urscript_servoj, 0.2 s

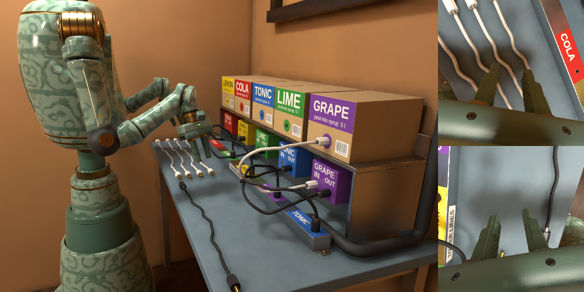R joints 4 15 -11 120 52 -140 133, 376 -293 927, 21 -25 -94, -91 -40 -10, 31. L joints 10 14 -36 121 42 -144 142, 379 186 943, 38 33 -87, 79 -60 12, 31. Torso joints 439. Base. Camera 130 -1236 1253, 29 91 -28, 95 -31 -1
servoj([0.0739, 0.2688, -0.1860, 2.0928, 0.9115, -2.4403, 2.3153]) # right
rq_move(184) # right
servoj([0.1777, 0.2408, -0.6369, 2.1057, 0.7284, -2.5054, 2.4756]) # left
rq_move(184) # left
set_torso([0.439])
set_base([0.000, 0.000, 0.0000])

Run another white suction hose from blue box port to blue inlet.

servoj([0.0687, 0.2258, -0.3325, 2.1026, 0.7555, -2.5310, 2.3767]) # right
servoj([0.1056, 0.2053, -0.5157, 2.1011, 0.6754, -2.5706, 2.4400]) # left
